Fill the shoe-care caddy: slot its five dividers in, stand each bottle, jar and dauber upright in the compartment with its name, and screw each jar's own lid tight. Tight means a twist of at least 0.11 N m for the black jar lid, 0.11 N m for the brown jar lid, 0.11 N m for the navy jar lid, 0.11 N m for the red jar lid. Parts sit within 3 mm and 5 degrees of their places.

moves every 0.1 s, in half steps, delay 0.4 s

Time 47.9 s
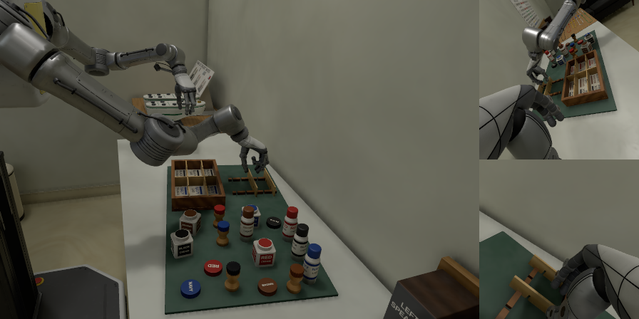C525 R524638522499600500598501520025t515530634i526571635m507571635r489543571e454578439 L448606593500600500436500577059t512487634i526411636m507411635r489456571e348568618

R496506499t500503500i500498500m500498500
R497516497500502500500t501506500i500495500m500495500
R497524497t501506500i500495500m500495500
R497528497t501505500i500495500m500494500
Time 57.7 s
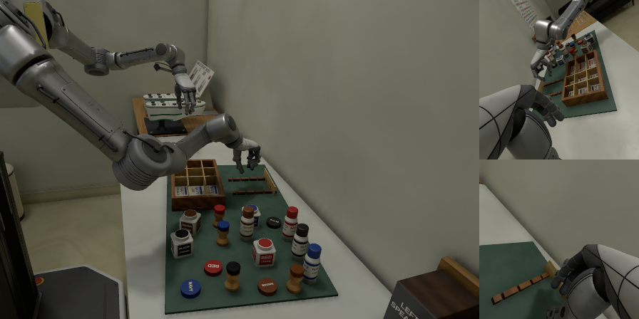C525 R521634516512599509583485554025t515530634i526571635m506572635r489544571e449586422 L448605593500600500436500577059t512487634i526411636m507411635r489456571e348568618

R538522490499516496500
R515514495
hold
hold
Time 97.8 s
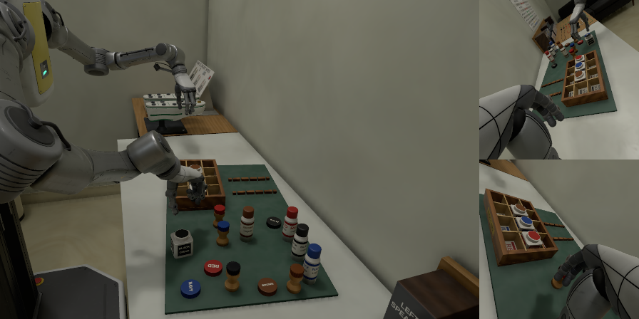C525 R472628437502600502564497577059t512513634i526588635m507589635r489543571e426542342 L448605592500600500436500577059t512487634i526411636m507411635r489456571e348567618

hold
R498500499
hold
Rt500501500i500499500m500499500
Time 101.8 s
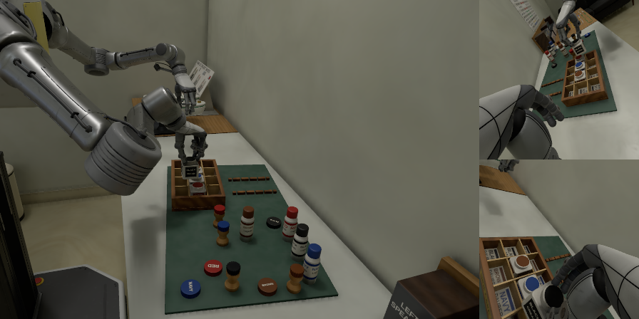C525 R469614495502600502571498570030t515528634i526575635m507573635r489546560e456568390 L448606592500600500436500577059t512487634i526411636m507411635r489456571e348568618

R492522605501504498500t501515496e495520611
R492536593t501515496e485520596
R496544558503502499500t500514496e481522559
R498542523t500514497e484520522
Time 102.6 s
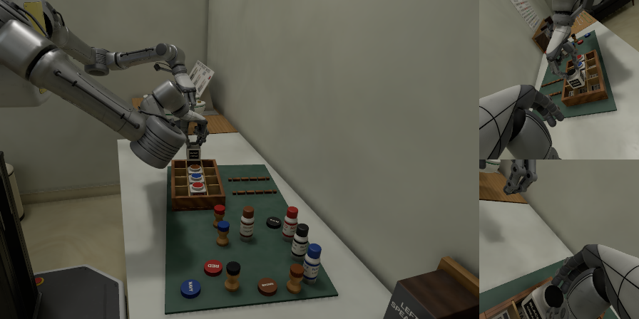C525 R466621536502600501576498565030t515528634i526575635m507573635r489546560e456576430 L448606593500600500436500577059t512487634i526411636m507411635r489456571e348567618

Rt500515496
R500500494t500515496
R500502489503502499500t500515496
R500516489t500515496
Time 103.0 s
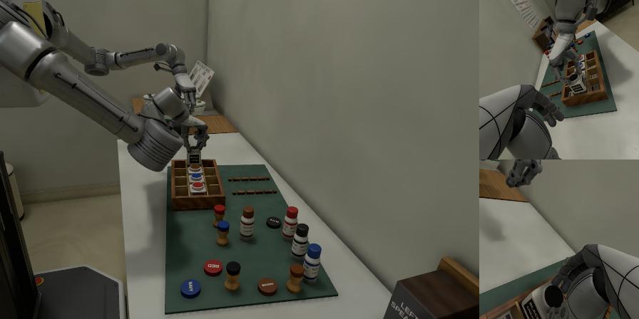C525 R466625536503600502576497565030t515528634i526575635m507573635r489546560e455578430 L448605592500600500436500577059t512487634i526411636m507411635r489456571e348567618

R500530494t500515496
R499540497t500515496
R499540497t500515496
R499534497t500515496
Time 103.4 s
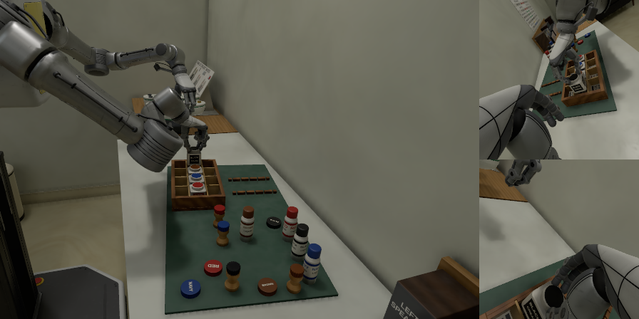C525 R466626535503600503576496564030t515528634i526575635m507573635r489546560e454579428 L448606593500600500436500577059t512487634i526411636m507411635r489456571e348567618

R499522497t500515496
Rt500514496
R499502497t500514496
Rt500515497
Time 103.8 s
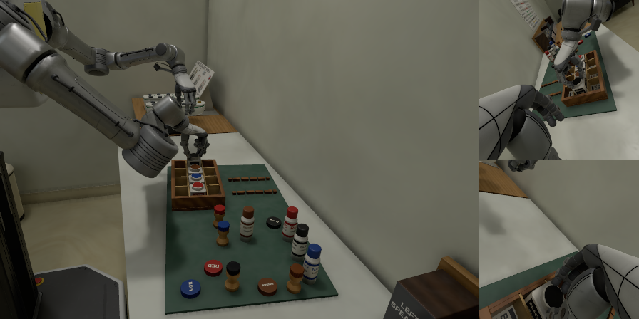C525 R467633535503600503576496564030t515528634i526575635m507573635r489546560e452582428 L448606593500600500436500577059t512487634i526411636m507411635r489456571e348567618

Rt500515497
Rt500512497i499493498m500495498
Rt500504499i499497500m500498500
R499500497t500500499i500501500m500501500
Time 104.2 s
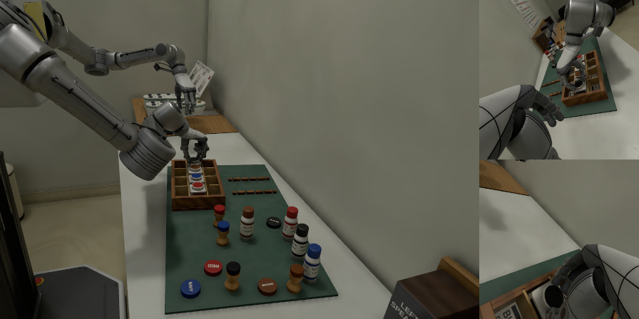C525 R467636535503600503576496564030t515528634i526575635m507573635r489546560e451584428 L448605593500600500436500577059t512487634i526411636m507411635r489456571e348567618

Rt500500499
Rt500499500i500501500m500501500
Ri500501500m500501500
Rt500498500i500503500m500503500
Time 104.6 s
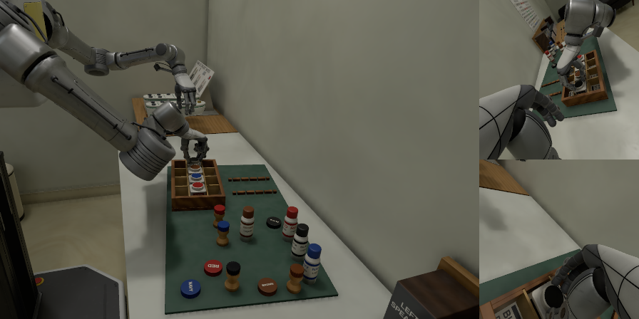C525 R467636535503600503576496564032t515527634i526576636m507573635r489546560e450584428 L448606593500600500436500577059t512487634i526411636m507411635r489456571e348567618

R499496497t499493500i500506500m500507500r500499503
R499492497t498490500i500507500m500509500r500499506
R499478496i499504500m500506500r500499506e513486500
R502462488t500497500r500499506
R515458459r500499505
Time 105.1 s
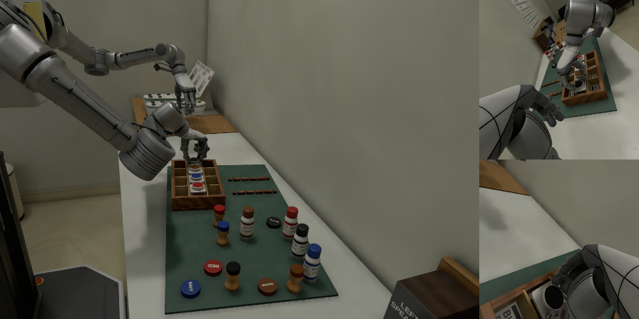C525 R467636535503600503576496564039t514523634i526580636m507578635r489546561e450584428 L448606593500600500436500577059t512487634i526411636m507411635r489456571e348567618

R527466425499500502500t500501500r500499504
R535480402e516474408
R539488395e512470402
R540496393e506468400
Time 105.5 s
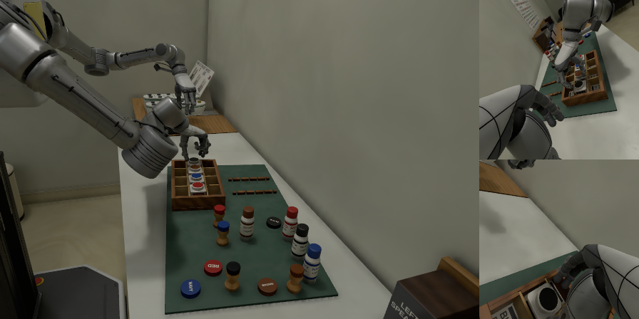C525 R468630532503600503576495564051t513516634i525584635m507584635r489544569e453581425 L448606593500600500436500577059t512487634i526411636m507411635r489456571e348568618

R538498393497500501500
R538498393497500503500
R540500393
R540500395e489454411
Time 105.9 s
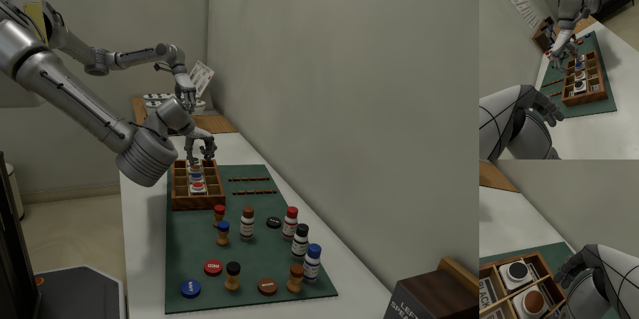C525 R476628511503600503576496564051t513517634i525584635m507584635r489544571e455575404 L448605592500600500436500577059t512487634i526411636m507411635r489456571e348568618

R540500393497500501500
R540498393
R538500393
R537506396499500502500
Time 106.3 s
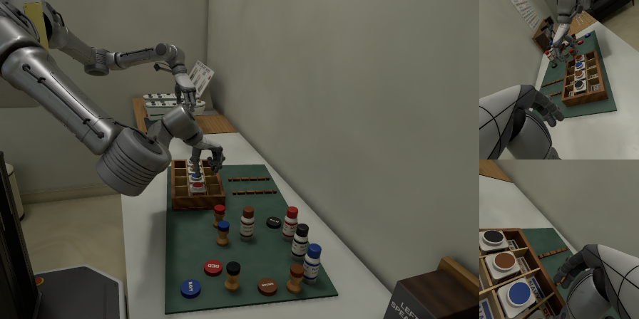C525 R483628492501600502576498565051t513517634i525584635m507584635r489544571e454570389 L448605593500600500436500577059t512487634i526411636m507411635r489456571e348568618

R535512406
R525520430
R514524456e491490484
R506518479498500499500
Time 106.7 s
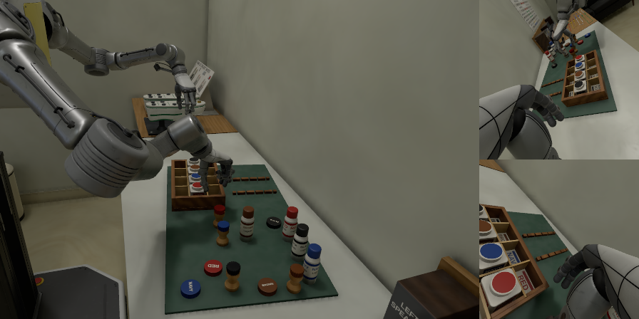C525 R492628468501600501576499565051t513517634i525584635m507584635r489544571e448558368 L448605592500600500436500577059t512487634i526411636m507411635r489456571e348568618

hold
hold
hold
hold
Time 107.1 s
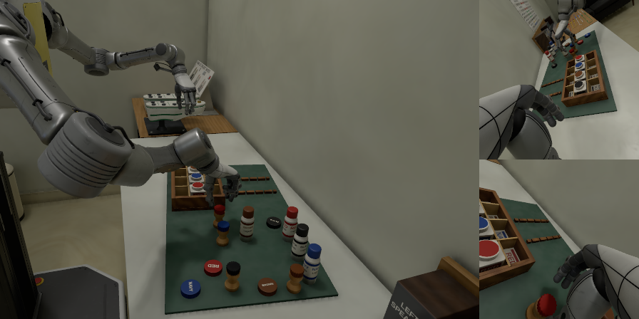C525 R496633457500600500576500565051t513517634i525584635m507584635r489544571e445554362 L448605592500600500436500577059t512487634i526411636m507411635r489456571e348568618

hold
R499498502
hold
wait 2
R496506499t500503500i500497500m500497500
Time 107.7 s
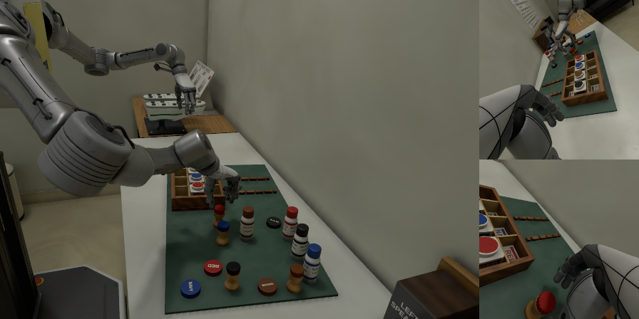C525 R496633458500600500576500565051t513517634i525584635m507584635r489544571e445555363 L448605592500600500436500577059t512487634i526411636m507411635r489456571e348568618

R494516498t501505500i500495500m500495500
R494526498i500495500m500495500
R498528499t501504500i500495500m500495500
R498524499t501504500i500495500m500495500
R498516499i500495500m500495500
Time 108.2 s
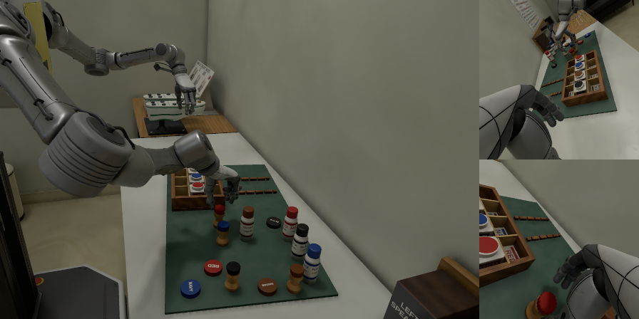C525 R496634458500600500576500565046t513519634i525581636m507581635r489544571e445556363 L448605592500600500436500577059t512487634i526411636m507411635r489456571e348568618

R498508499t501504500i500495500m500495500
R498504499t501504500i500495500m500495500
Rt501504500i500495500m500495500
Rt501504500i500495500m500495500
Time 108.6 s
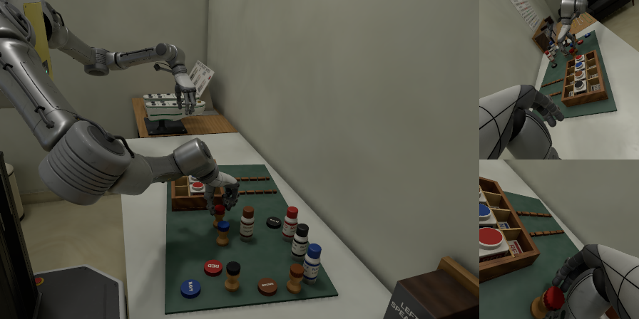C525 R496640458500600500576500565034t514524634i525575636m507575635r489544571e444559364 L448605592500600500436500577059t512487634i526411636m507411635r489456571e348568618

Rt500499500i500500499m500495500
Rt500503499i500498499m500499499
Rt501510498i500495499m500497498r500500498
R498496499t501512497r500500497
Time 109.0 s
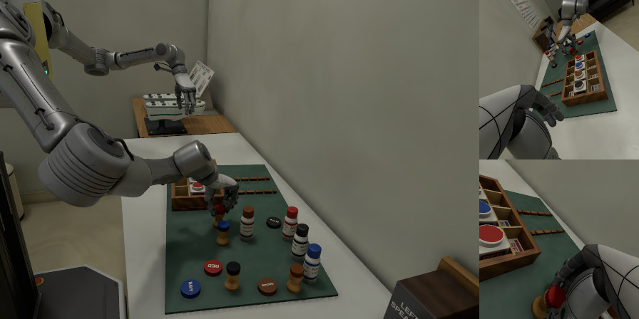C525 R496640458500600500576500565027t515527634i525571636m507570636r489544571e444560364 L448605592500600500436500577059t512487634i526411636m507411635r489456571e348568618

R498482499t501510498i499494499r500500497
R498466499t501509498i498493498m500496499r500500497
R496442501500496500500t500509499r500500497
R489422507500490500500t501510498r500500497
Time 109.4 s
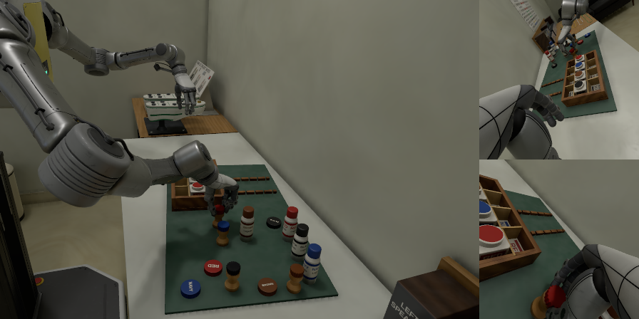C525 R496640458500600500576500565024t515529634i526570636m507568635r489544569e444560364 L448605592500600500436500577059t512487634i526411636m507411635r489456571e348568618

R475412517500478500500t501511498i499493498r500501497
R460414530500464500500t501513497i499492498m500496498r500501497e529424497
R447432543499452502500t501514497i499491498m500495498r500501497
R435454551499444502500t501514497
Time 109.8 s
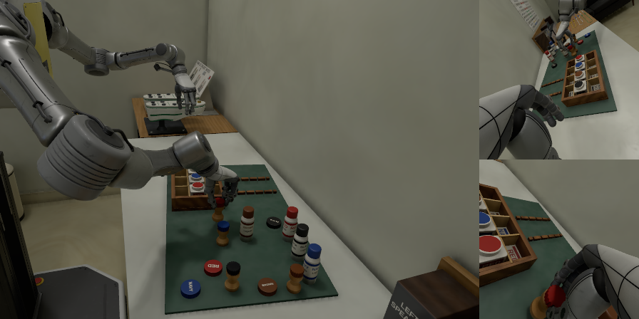C525 R495630458501600500574500567024t515529634i525570636m507567635r489544565e445553362 L448605592500600500436500577059t512487634i526411636m507411635r489456571e348568618

R432474554499438502500t501514496i499491497r500501498
R429488555501436503500t501513496
R423500560501440503500t501513496r500501499
R421512561501444503500t501513497
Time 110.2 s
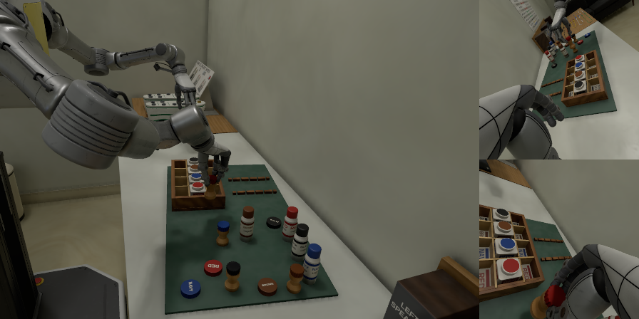C525 R485616466501600500550500587023t515529634i526570636m507567635r489545562e451540362 L448605592500600500436500577059t512487634i526411636m507411635r489456571e348568618

R427528557500456500500t501513497
R441542547500468500500t501513497
R463546527t501514497
R484540509501494503500t501514497
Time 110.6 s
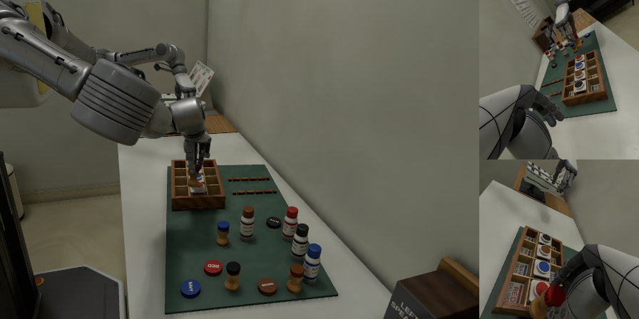C525 R470616478501600500510500600023t515529634i526569635m507567635r489546560e458535371 L448605592500600500436500577059t512487634i526411636m507411635r489456571e348568618

R496524499t501514497
Rt501514497
Rt501514496
R498498499t501514496
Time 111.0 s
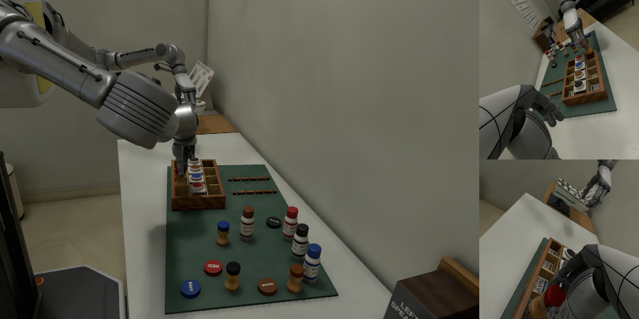C525 R462624485500600500495500600023t515529634i526569635m507567635r489546560e461542378 L448606593500600500436500577059t512487634i526411636m507411635r489456571e348568618

R498498499501500498500t501514496
R502502501503500497500t501513496
R506506502506500496500t501513497
R504520501t501513497
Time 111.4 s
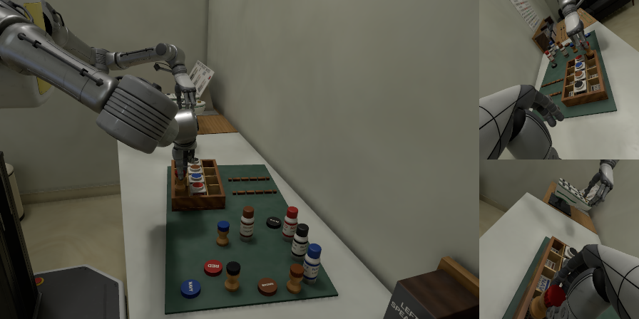C525 R462626485500600500495500600023t515529634i526569635m507567635r489546560e461543378 L448605592500600500436500577059t512487634i526411636m507411635r489456571e348568618

R500534500t501513497
R498544499t501514497
R498544499t501514496
R499534497t501514496i498491497e499518510
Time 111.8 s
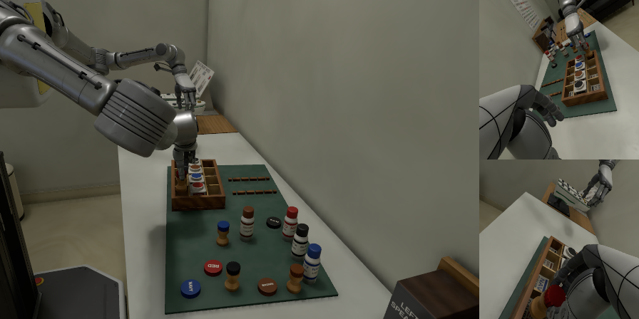C525 R463628486502600503495497600023t515529634i526569635m507567635r489546560e460545378 L448605592500600500436500577059t512487634i526411636m507411635r489456571e348568618

R497524497t501513496
Rt501513497
R496504499
R498502499
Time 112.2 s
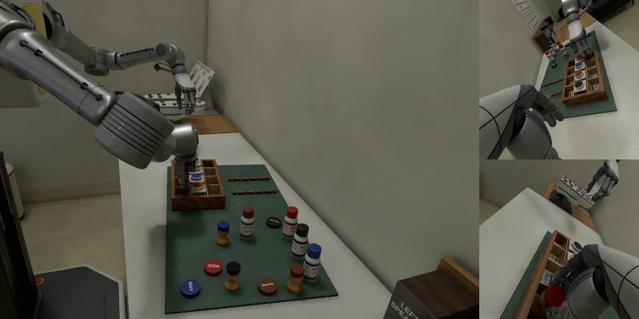C525 R463636486502600503495497600023t515529634i526569635m507567635r489546560e459551379 L448605592500600500436500577059t512487634i526411636m507411635r489456571e348568618

hold
Rt501511498i499494499m500498499
Rt500504500i500498500m500499500
R499504497t500499500i500501500m500501500
hold
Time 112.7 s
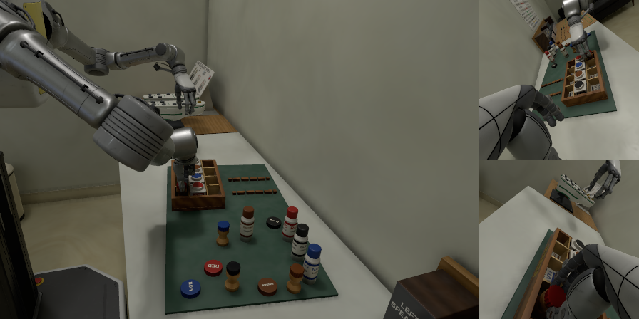C525 R463638486502600503495497600023t515529634i526569635m507567635r489546560e459552379 L448605592500600500436500577059t512487634i526411636m507411635r489456571e348568618

Rt500499500m500501500
Ri500501500m500502500
Rt500498500i500503500m500504500
R498498499t499494499i500508500m500510500r500499503
R498492499t498490499i499512499m500513500r500498506
R498472499t499492500i499510500m500512500r500497507
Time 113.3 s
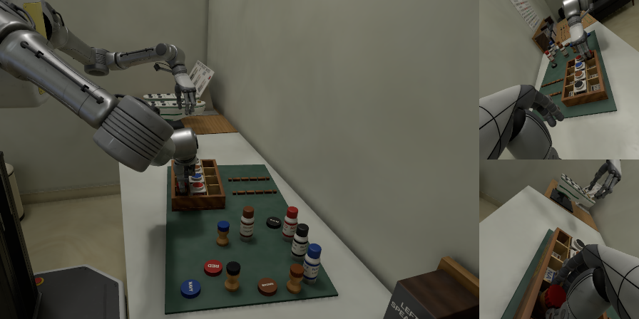C525 R463638486502600503495497600027t514526634i526571635m507568635r489546560e458552380 L448606593500600500436500577059t512487634i526411636m507411635r489456571e348568618

R503456492t499496500r500499506
R522452468t500500501r500500505
R546460438t500501500
R562474416499502502500r500500502
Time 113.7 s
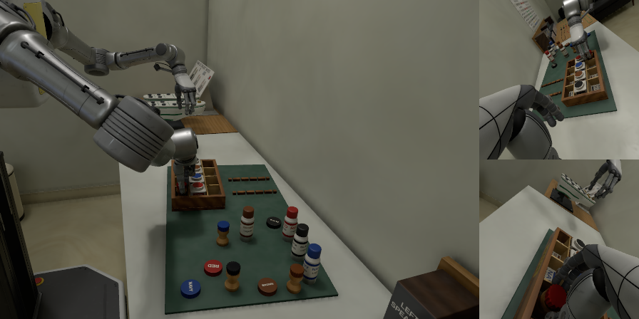C525 R463637486502600503495497600046t513518633i526581635m507580635r489544565e459551379 L448605592500600500436500577059t512487634i526411636m507411635r489456571e348568618

R569486408
R569496408497502501500
R569498408495504502500
R568498410e507434505
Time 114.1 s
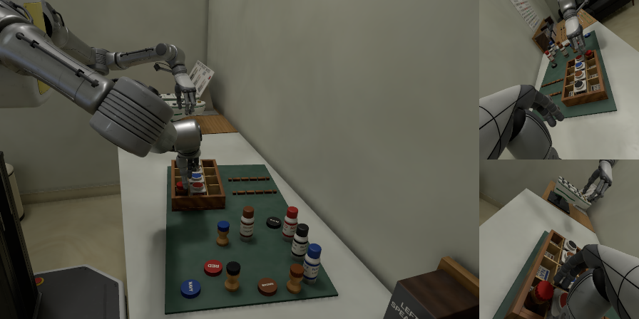C525 R470629477502600503495497600052t513517634i525585635m507584635r489544571e459536373 L448605593500600500436500577059t512487634i526411636m507411635r489456571e348568618

R566498415496504501500
R559504419497502501500
R557510418
R545518433
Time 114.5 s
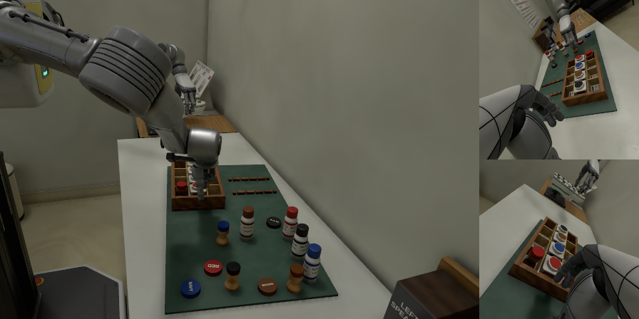C525 R484628458501600502497499600051t513517634i525585635m507584635r489544571e460519371 L448605592500600500436500577059t512487634i526411636m507411635r489456571e348567618

R529526459
R512520483
R504508495
hold
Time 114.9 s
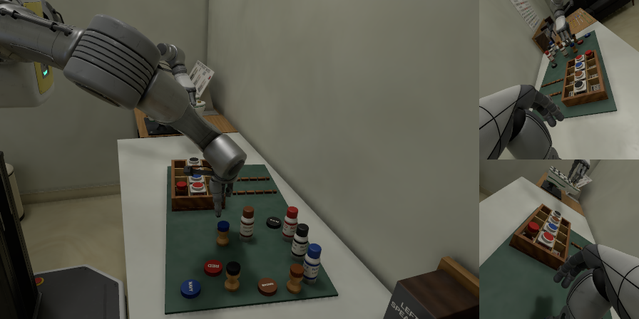C525 R497629441501600501499499600051t513517634i525585635m507584635r489544571e455524365 L448605592500600500436500577059t512487634i526411636m507411635r489456571e348567618

hold
R496504501t500501500i500499500
R496514501t501504500i500496500m500496500
R497524501t501505500i500495500e511516517
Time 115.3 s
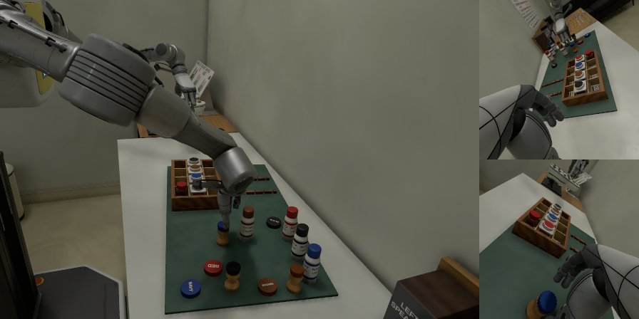C525 R500633438500600500499500600051t513517634i525585635m507584635r489544571e455527365 L448605592500600500436500577059t512487634i526411636m507411635r489456571e348567618

R497528501i500495500m500496500e511516517
R497522501t501504500i500495500m500496500e508520513
R498516499i500495500m500496500e501518504
R498508499500502500500t500503500i500495500m500496500
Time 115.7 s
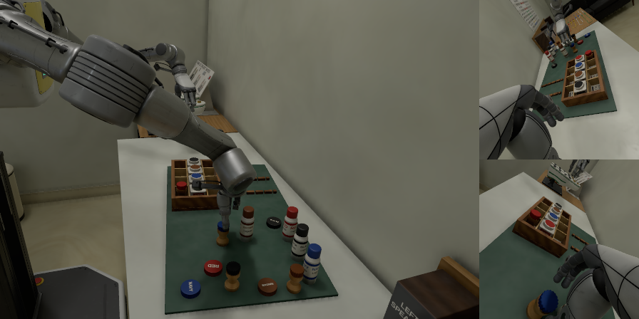C525 R500635438500600500499500600047t513519634i525582635m507582635r489544571e456528366 L448605592500600500436500577059t512487634i526411636m507411635r489456571e348567618

Rt500503500i500495500m500496500
Rt500503500i500495500m500496500
Rt500503500i500495500m500496500
Rt501503500i500495500m500496500
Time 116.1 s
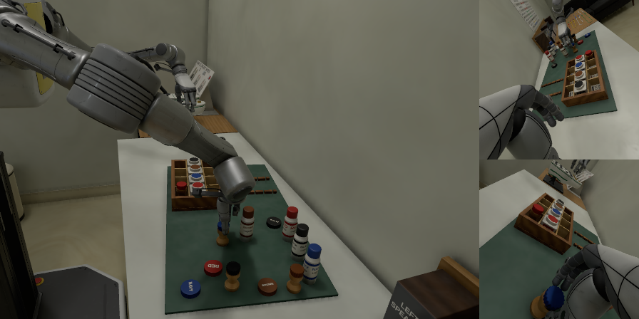C525 R500640438500600500499500600037t514524634i525576635m507577635r489544571e456531367 L448605592500600500436500577059t512487634i526411636m507411635r489456571e348568618

Rt500500501i501500500m500496500
Rt500499500m500496500
R498496499i500501500m500496501
R497482501m500496501
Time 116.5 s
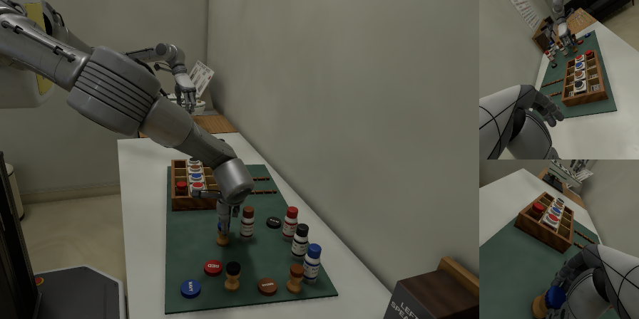C525 R500640438500600500499500600029t515526634i525570636m507572635r489544571e456531367 L448605592500600500436500577059t512487634i526411636m507411635r489456571e348568618

R496462501m500495500
R491438507m500494499
R485420518m500494499
R473414539500498500500m500495500e506438502
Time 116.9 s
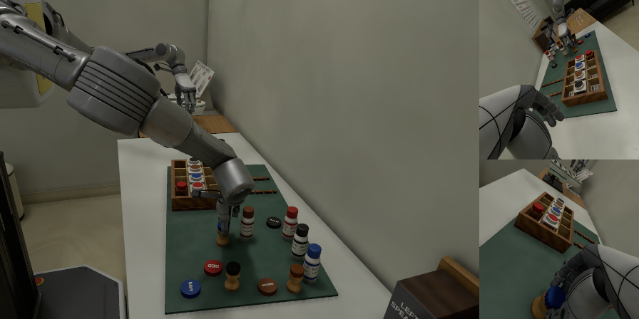C525 R500640438500600500499500600028t514526634i526571636m507568635r489544571e456531367 L448605592500600500436500577059t512487634i526411636m507411635r489456571e348568618

R460422560m500495500
R451440578m500495500
R444460586t500505499i499496499m500499499
R440474591500498500500t501511498i499493498m500498498r500500498
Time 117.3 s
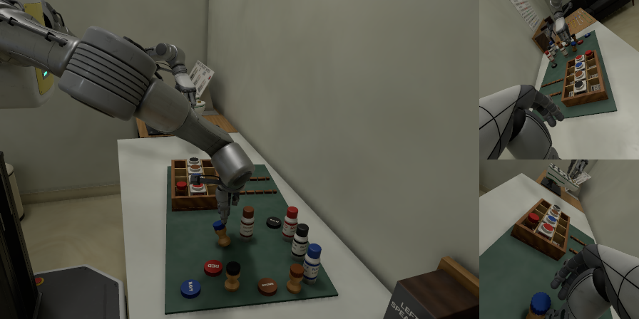C525 R498627440501600500499500600024t514525634i526571636m507560635r489544571e455519364 L448605592500600500436500577059t512487634i526411636m507411635r489456571e348568618

R437484592t500503501i500496500m500499501r500499500
R435492594502496501500t500502501i501497501m500499501r500500501
R435496594t500502501i501498501r500500501
R437498592502498501500t501505500i500495500
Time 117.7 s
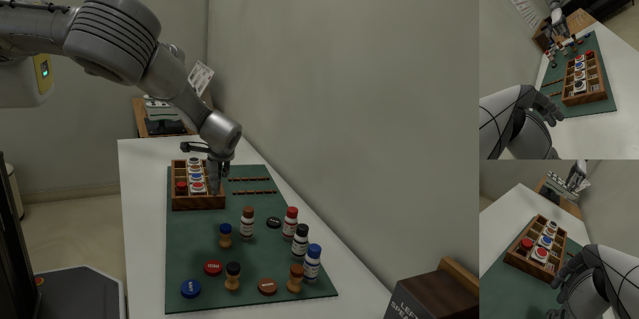C525 R488616457500600500498500600018t515528634i525569635m507556635r489544571e460511371 L448605592500600500436500577059t512487634i526411636m507411635r489456571e348568618

R437500592t501506500i500494500
R437502592t501505500i500494500
R440508591503498499500t501505500i500494500
R449526577t501505500
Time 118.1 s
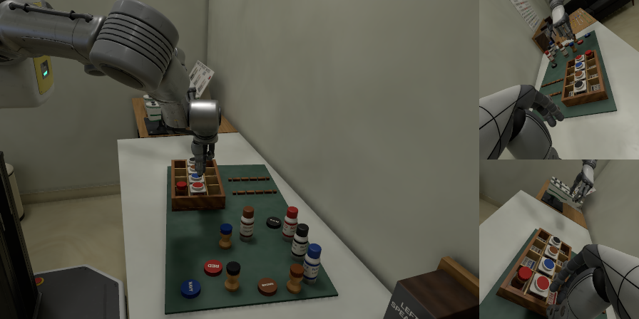C525 R475614476500600499496501600010t516533634i526564636m507555635r489543571e464521378 L448605592500600500436500577059t512487634i526411636m507411635r489456571e348568618

R460544560t501505500
R476550532t501504500e500556536
R490542509i500499499
R499526496t500505499i499496499m500497499r500500499
